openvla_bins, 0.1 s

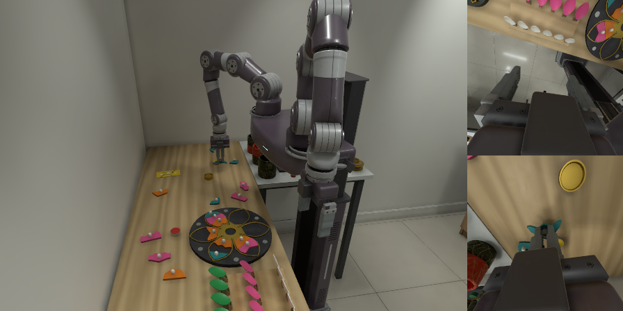R -69 17 1538, 1 89 46, -100 4 -6, 12. L 202 159 745, 0 89 45, -25 -43 87, 94. Base. Camera 1574, 0 -89 -45

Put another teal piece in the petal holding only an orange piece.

125 138 109 129 113 119 21 128 128 128 128 128 128 255 128 128 128
